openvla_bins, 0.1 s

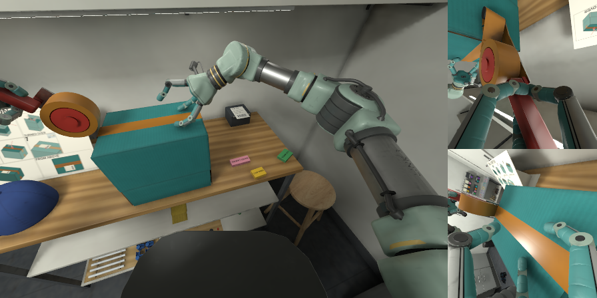R -155 -123 503, -83 45 33, 55 55 63, 83, tips 0 -50 146, 42 25 147, -43 25 147. L -467 -110 367, 37 -31 88, -89 16 43, 14, tips 0 13 141, 8 8 136, -11 -17 145. Base. Head 0 45. Camera 1374, 0 -71 -71

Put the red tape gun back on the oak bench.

128 128 128 128 128 128 158 128 128 128 128 128 128 128 128 128 126 128 127 128 128 132 36 128 128 128 128 128 128 128 128 128 128 128 128 128 128
